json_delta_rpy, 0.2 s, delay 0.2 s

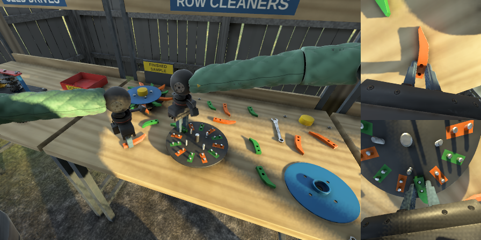R 644 190 50, -1 0 -100, -87 50 1, 23. L 523 380 14, 0 0 -100, -67 -74 0, 20. Base. Camera 143 33 515, 74 24 -63, 31 -95 0

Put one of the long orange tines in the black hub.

{"right": {"position": {"x": -0.5, "y": -0.2, "z": 4.7}, "rotation": {"roll": 0.0, "pitch": -0.3, "yaw": -0.5}, "grip": 0.29}, "left": {"position": {"x": 0.2, "y": 0.2, "z": 4.6}, "rotation": {"roll": 0.0, "pitch": -0.2, "yaw": 0.2}, "grip": 0.00}}
